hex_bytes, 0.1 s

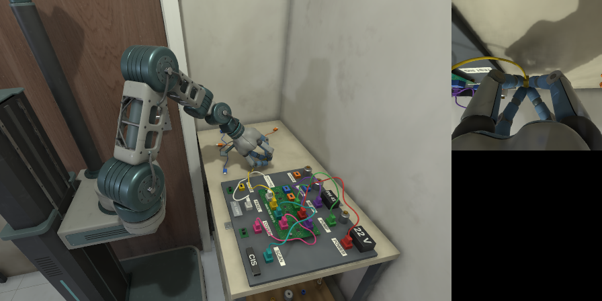R 129 517 709, 65 75 8, 45 -47 76, 11, tips 0 -19 155, 16 0 155, 0 12 152, -12 0 153. Base. Camera 562, -3 56 83, 100 5 0

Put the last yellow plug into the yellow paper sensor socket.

7FA8067F6800800800FF08008187F87E78007EF8007ED7FC80E8007FC800800800
